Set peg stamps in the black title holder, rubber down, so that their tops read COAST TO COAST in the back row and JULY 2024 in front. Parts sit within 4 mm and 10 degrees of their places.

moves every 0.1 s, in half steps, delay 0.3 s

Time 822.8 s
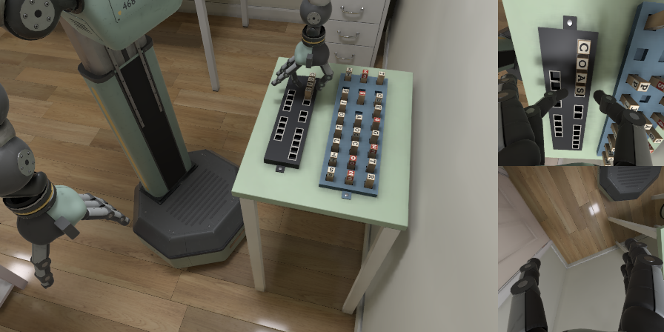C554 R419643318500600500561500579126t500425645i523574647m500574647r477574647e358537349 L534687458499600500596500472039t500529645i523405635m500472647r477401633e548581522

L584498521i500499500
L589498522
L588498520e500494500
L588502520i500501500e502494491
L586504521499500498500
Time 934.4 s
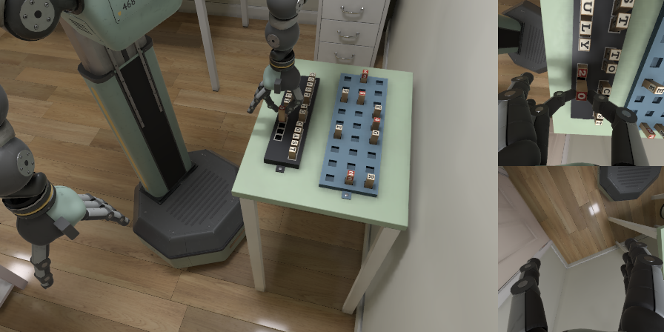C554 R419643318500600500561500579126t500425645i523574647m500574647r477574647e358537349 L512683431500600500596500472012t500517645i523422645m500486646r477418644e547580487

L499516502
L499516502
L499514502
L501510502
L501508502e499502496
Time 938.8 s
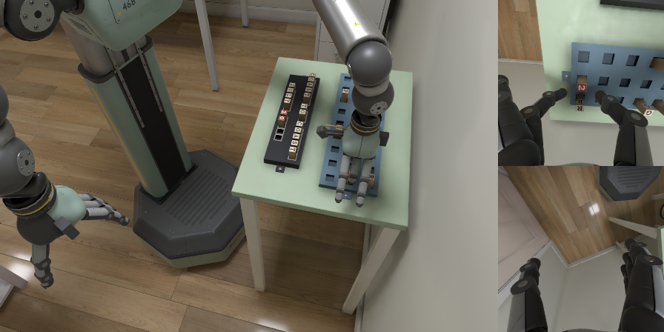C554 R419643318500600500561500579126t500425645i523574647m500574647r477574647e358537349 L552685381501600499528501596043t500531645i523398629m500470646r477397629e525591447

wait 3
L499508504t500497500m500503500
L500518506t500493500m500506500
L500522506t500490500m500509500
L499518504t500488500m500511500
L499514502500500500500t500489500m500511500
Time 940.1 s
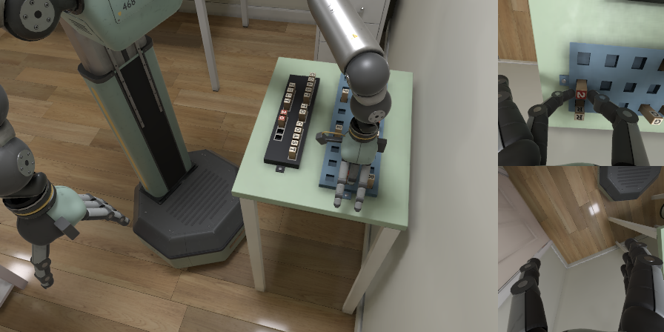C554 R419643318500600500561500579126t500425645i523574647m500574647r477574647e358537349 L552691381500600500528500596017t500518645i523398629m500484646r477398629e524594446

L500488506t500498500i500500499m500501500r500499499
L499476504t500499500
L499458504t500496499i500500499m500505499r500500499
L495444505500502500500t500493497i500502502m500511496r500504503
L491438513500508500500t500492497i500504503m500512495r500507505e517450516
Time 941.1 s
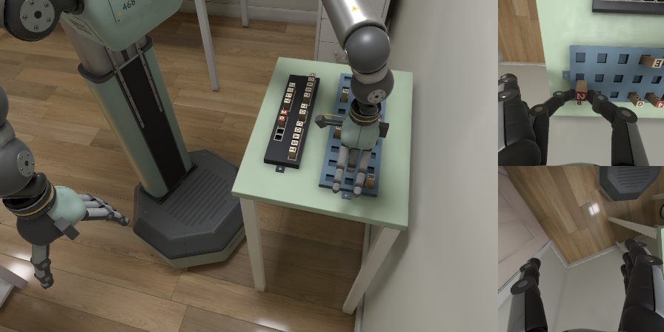C554 R419643318500600500561500579126t500425645i523574647m500574647r477574647e358537349 L550678383501600500534500594013t500516644i523406636m500486646r477409638e529583451

L444496562500560500500i500507504r500501501
L442496563500562500500i500507504
L444498562500562500500
L444500562501562502500
L444502562502562501500e509480527
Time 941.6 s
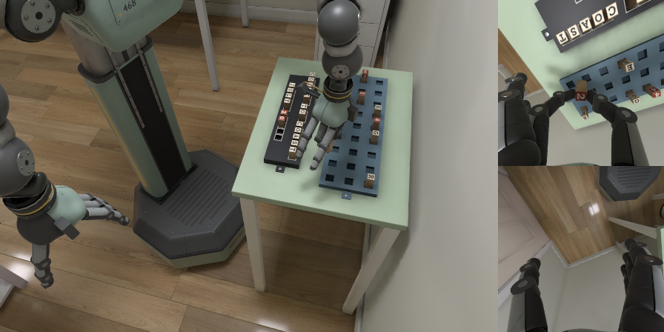C554 R419643318500600500561500579126t500425645i523574647m500574647r477574647e358537349 L537675397501600499575500566013t500516644i523416642m500486646r477411640e539576467

L444504562502560499500
L445504558500558500500
L449506557500554500500
L457508549501546502500
L465508540501538502500
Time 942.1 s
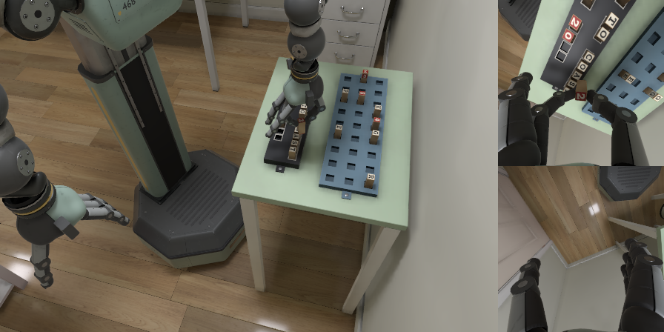C554 R419643318500600500561500579126t500425645i523574647m500574647r477574647e358537349 L523675412500600500598500519013t500516644i523421645m500486646r477411640e542571476

L478508526500524500500e503514505
L488508516500514500500
hold
L499500502
hold
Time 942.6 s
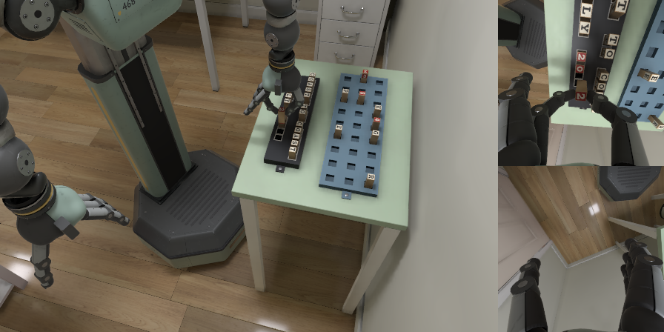C554 R419643318500600500561500579126t500425645i523574647m500574647r477574647e358537349 L511678425500600500597500474013t500516644i523421645m500486646r477411640e544571481

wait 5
L501500502
hold
hold
hold
L499506502501502502500
L499516502501502504500
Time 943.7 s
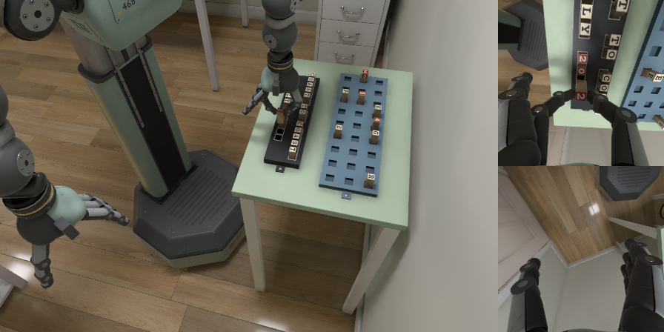C554 R419643318500600500561500579126t500425645i523574647m500574647r477574647e358537349 L511679425500600500596500472013t500516644i523421645m500486646r477411640e544572481

L499528502
L499534504
L501530504
L499524502
L499518502
L499516502
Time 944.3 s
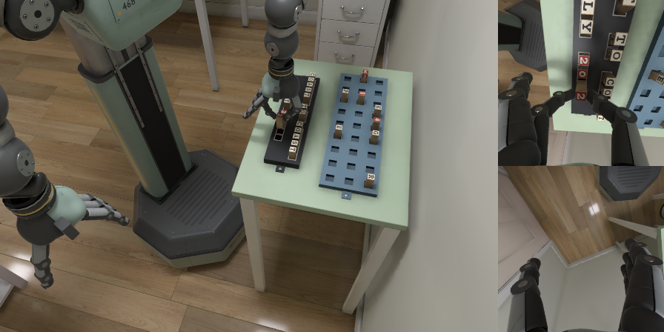C554 R419643318500600500561500579126t500425645i523574647m500574647r477574647e358537349 L511684425498600501596502471013t500516644i523421645m500486646r477411640e544576480

L501514502
L501514502
L499512502
L499508502
hold
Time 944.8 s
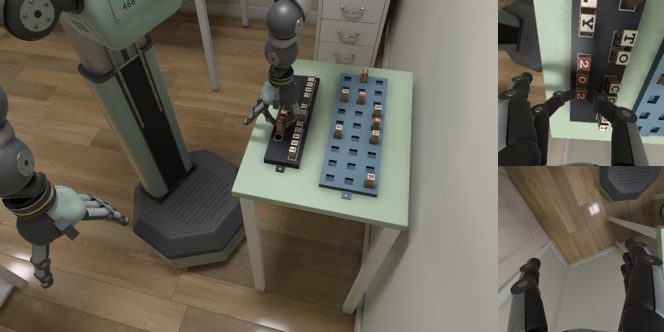C554 R419643318500600500561500579126t500425645i523574647m500574647r477574647e358537349 L511690425498600500596502471013t500516644i523421645m500486646r477411640e544580479

hold
hold
L501500504t500496499i500501500m500506498
L501502504t500499500i500501500m500501500
Lt500501500i500499500m500499500
L499500502i500499500
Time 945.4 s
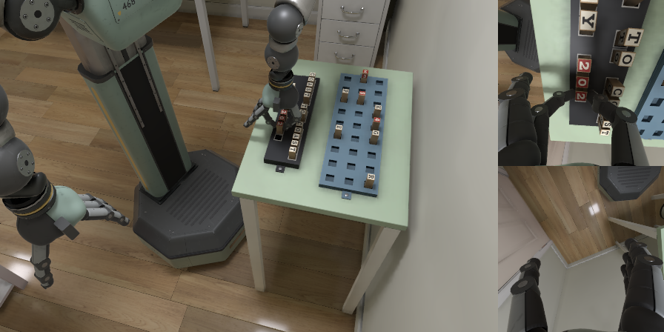C554 R419643318500600500561500579126t500425645i523574647m500574647r477574647e358537349 L511692425498600500596502471013t500516644i523421645m500486646r477411640e544582479

Lt500501500m500499500
Lt500502500m500499500
L501498502t500506500i500499499m500495500r500499499
L501492502t500510500i500488493m500491500r500493495
L499478502t500512500i500486492m500488500r500490492
L501466504i500486492
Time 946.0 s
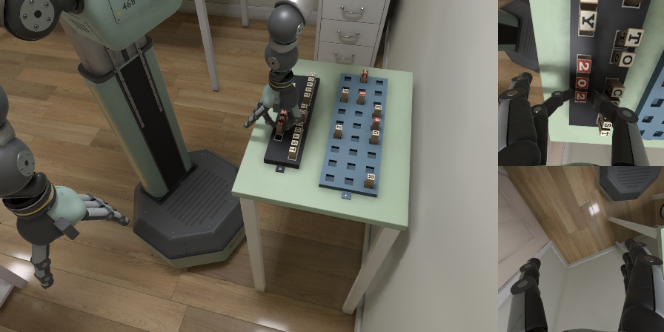C554 R419643318500600500561500579126t500425645i523574647m500574647r477574647e358537349 L511692425498600500596502471017t500518645i523420645m500484646r477411640e544582479

L513458503i500488491e501468510
L532456502r500497497
L554470502i500493494r500496497
L573488501i500494495
L591496501i500496496r500495496
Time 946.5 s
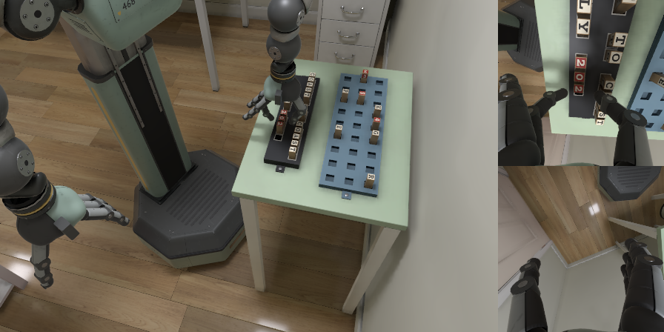C554 R419643318500600500561500579126t500425645i523574647m500574647r477574647e358537349 L513684425498600500596502471041t500530645i523404635m500471646r477405636e545577480

L601498500i500498498r500496496
L606498501499500498500r500496496
L603500500r500496496e499492504
L601500500i500499499r500496496e499498498
L601502500499500498500e500508492
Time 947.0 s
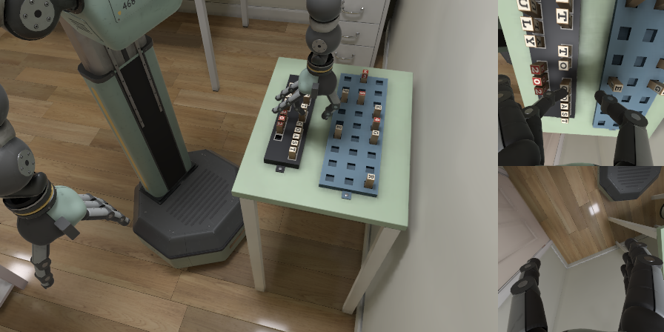C554 R419643318500600500561500579126t500425645i523574647m500574647r477574647e358537349 L536682425498600500596502471042t500531645i523399630m500471646r477401633e546574488

L599506501e498508486
L594508502499498496500
L579506502r500494494
L563506502499500498500
L539506500
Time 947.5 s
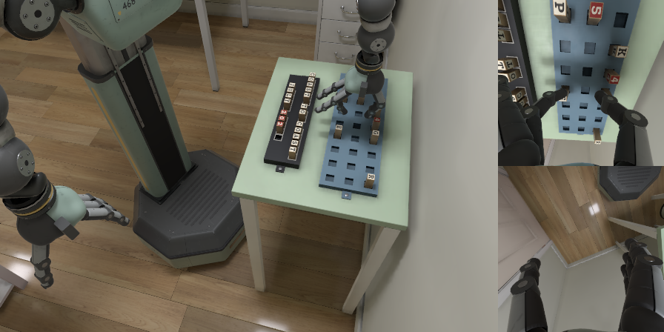C554 R419643318500600500561500579126t500425645i523574647m500574647r477574647e358537349 L561683424499600500596501471042t500531645i523398629m500471646r477402633e546574488

L521508501r500496496
hold
L501500504
hold
hold
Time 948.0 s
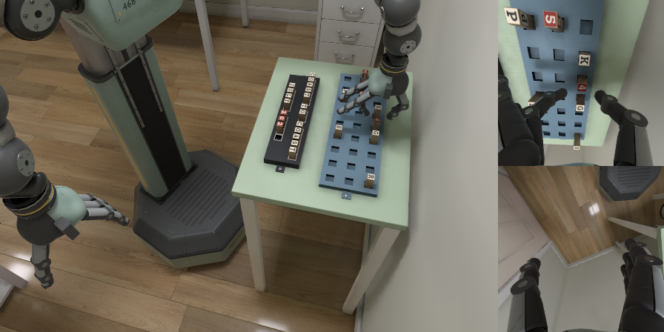C554 R419643318500600500561500579126t500425645i523574647m500574647r477574647e358537349 L576685424500600500596500472042t500531645i523397629m500471646r477401632e545578483

L499508502t500499500m500501500r500496496
L498516501t500495500m500504500
L499520502t500492500m500508500
L501520502t500489500m500510500
L499518502t500489500m500511500
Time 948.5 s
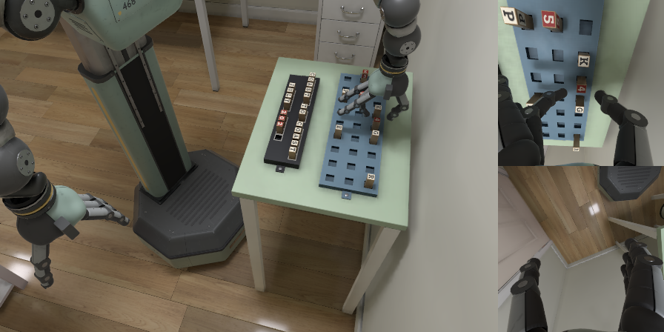C554 R419643318500600500561500579126t500425645i523574647m500574647r477574647e358537349 L576686424500600500596500472042t500531645i523397629m500471646r477402633e546578483

L499512502t500499500m500502500
L499506502t500496499i500503503m500507498r500497498
L499502502t500498500i500499500m500501500r500496496
Lt500496501m500503501r500496496
Lt500496500i500499499m500502501
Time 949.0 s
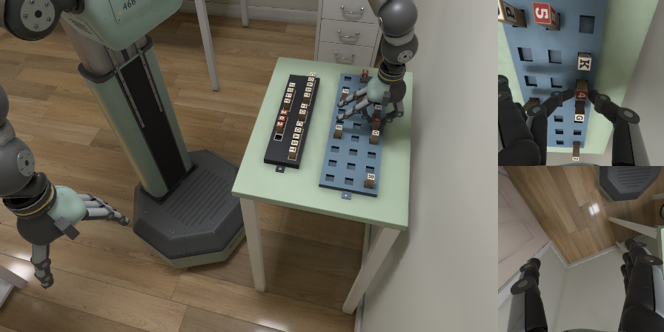C554 R419643318500600500561500579126t500425645i523574647m500574647r477574647e358537349 L576691424500600500596500472021t500520645i523397629m500482646r477402633e545581482

L501490502t500499500m500502500
L501478502t500495498i500501501m500508497r500503502
L499458502t500492497i500505504m500513495r500506505
L497442503i500508506r500506505
L485438504t500492497i500507506r500506505
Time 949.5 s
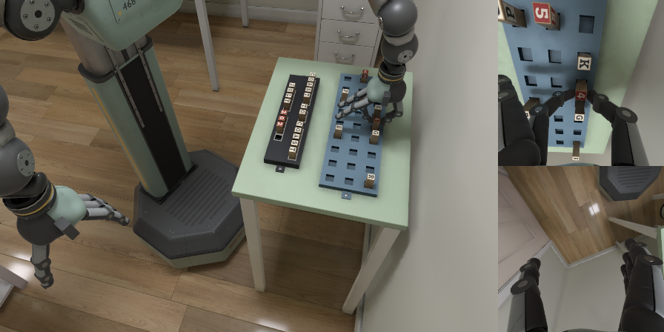C554 R419643318500600500561500579126t500425645i523574647m500574647r477574647e358537349 L577690424500600500596500472015t500517645i523398630m500484647r477398629e545581482

L468444502i500506505r500506505
L444462498i500507504r500507504
L423480498r500507504
L408492497i500503502r500507504
L398496496r500507504
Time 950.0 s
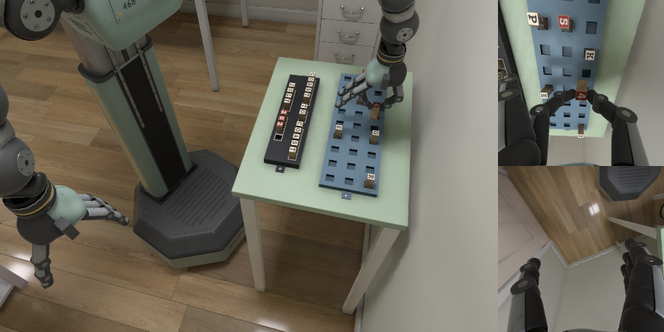C554 R419643318500600500561500579126t500425645i523574647m500574647r477574647e358537349 L572676424501600500596499472013t500516644i523407637m500486646r477407636e546573486

L393498495
L391498496r500506503
L391500496r500505503
L395502495
L398506496e490502463
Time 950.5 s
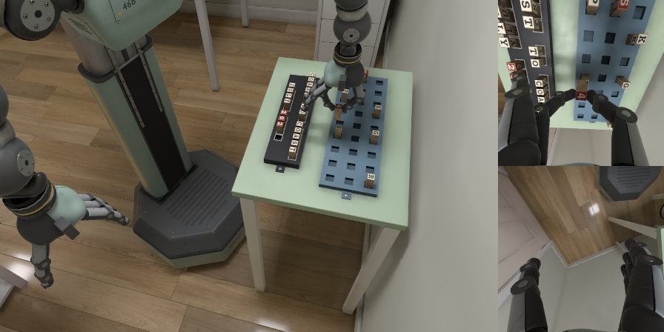C554 R419643318500600500561500579126t500425645i523574647m500574647r477574647e358537349 L548675422501600500596499472013t500516644i523414642m500486646r477416642e546571489

L402506497
L418506497
L435508498
L458510499
L476510502
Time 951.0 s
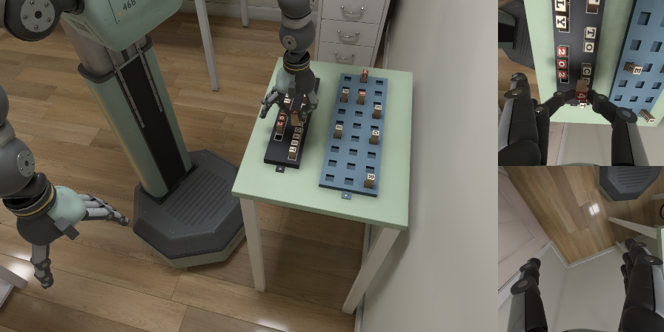C554 R419643318500600500561500579126t500425645i523574647m500574647r477574647e358537349 L517676420501600500596499472013t500516644i523413642m500486646r477421645e544572482

L488506503
hold
L501498502
hold
L501500502
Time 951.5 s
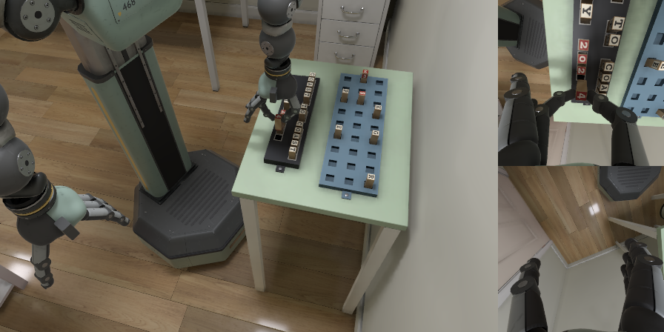C554 R419643318500600500561500579126t500425645i523574647m500574647r477574647e358537349 L509678420500600500596500472013t500516644i523413642m500486646r477421645e543574476

L499506504
L499514504
L499526504
L499532504
L499528502
L499522502
L499518502
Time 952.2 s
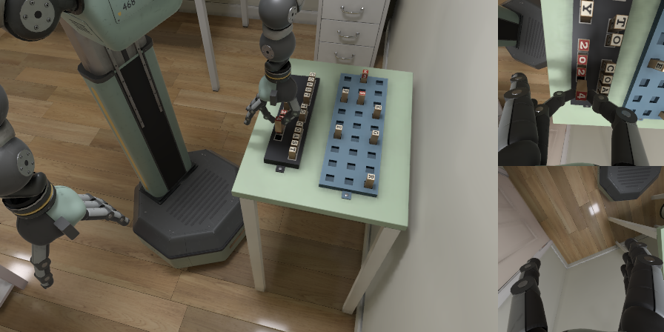C554 R419643318500600500561500579126t500425645i523574647m500574647r477574647e358537349 L509682420500600500596500472013t500516644i523413642m500486646r477421645e543576476

L499516502
L499514502
L499514502
L501510502
L501508502
